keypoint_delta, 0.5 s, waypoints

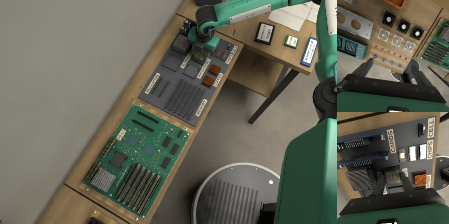R 127 967 611, 0 100 0, 88 0 -48, 44. L -171 757 -196, 0 100 0, 27 0 96, 110. Base. Camera 981, 0 94 35, 100 0 0

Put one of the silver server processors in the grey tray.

R499513500509499495492499504 L500500500 B500500500
